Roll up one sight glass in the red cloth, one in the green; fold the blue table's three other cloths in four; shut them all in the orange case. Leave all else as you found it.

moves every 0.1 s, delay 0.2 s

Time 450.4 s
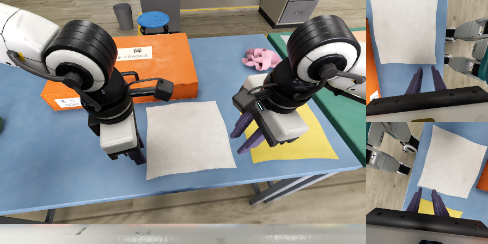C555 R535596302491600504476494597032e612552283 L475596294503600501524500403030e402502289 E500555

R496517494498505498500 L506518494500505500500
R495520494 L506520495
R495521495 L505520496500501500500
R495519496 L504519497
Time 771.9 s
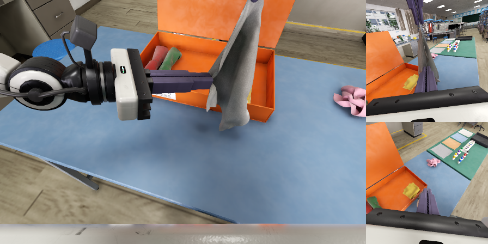C555 R526521321562575521531500405002e544464262 L513556317592524529530500405002e388504279 E500555

L500500500500500500508
Le499502500
hold
hold
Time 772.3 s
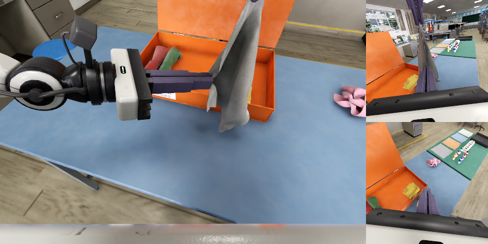C555 R526521321562575521531500405002e544464262 L514556317592524529530500405002e388504279 E500555

hold
L500500500500500500508e499500500
Le498504500
L499500500
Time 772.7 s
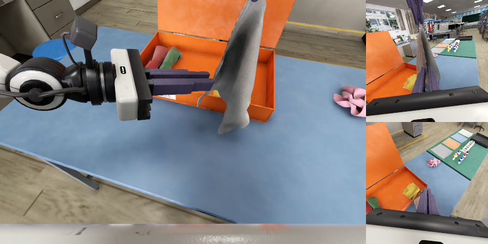C555 R526521321563575521531500405002e544464262 L513557317592524529530500405010e388504279 E500555

Le498502499
L499500499500500500508e498502499
L497501498e495506497
L494502498500500500505e491510495
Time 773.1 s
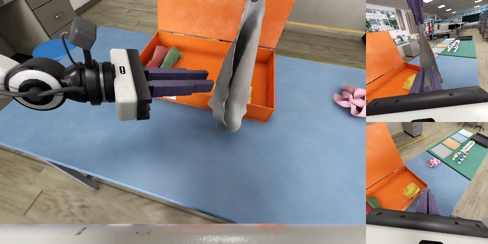C555 R526521321563575521531500405002e544464262 L513557317592524529530500405018e387505278 E500555

L491504497e489512493
L490507497e489514493
L490511497500500499500e487518493
L491514497501499498500e489520495
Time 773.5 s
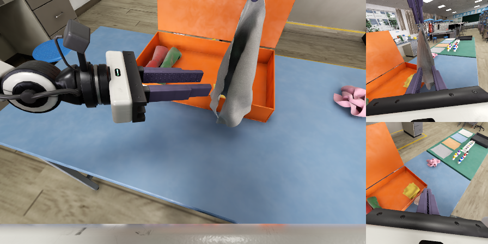C555 R526521321563575521531500405002e544464262 L511558316592524529530500405031e383509276 E500555

L494517497e493523498
L496519499501500498503e493527499
L497520499501500497500
L497520499
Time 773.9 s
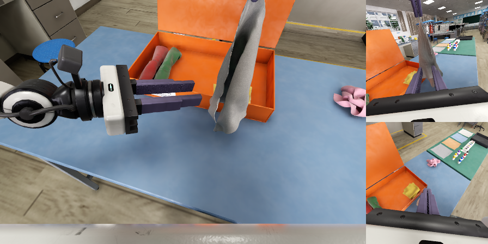C555 R526521321563575521531500405002e544464262 L507563314593522531531500405031e379517274 E500555

L497517499500500498500
L498513500500500498500
L498509500
L499506499
